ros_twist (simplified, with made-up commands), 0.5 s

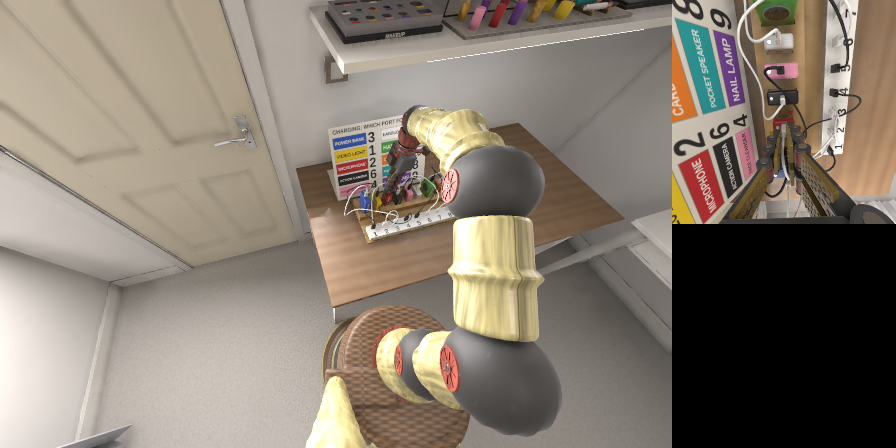R 611 -10 137, -3 9 -100, -96 -26 0, 6. Base. Camera 44 192 812, 51 0 -86, 1 -100 0

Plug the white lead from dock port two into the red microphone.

twist: {linear: {x: -0.001, y: -0.001, z: 0.009}, angular: {x: 0.00, y: 0.00, z: 0.00}}
gripper: {position: 0.000}
cmd_vel: {linear: {x: 0.000, y: 0.000}, angular: {z: 0.000}}
